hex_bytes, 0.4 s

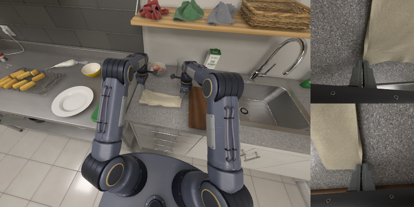R 186 609 507, -2 99 -10, 26 11 96, 2. L -88 607 586, -2 99 -10, -26 -10 -96, 2. Base. Head 11 54. Camera 635, 0 81 59, 100 0 0

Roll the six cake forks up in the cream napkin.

7FF809844800800800F6F8007F3864800800800F6C800800800800800
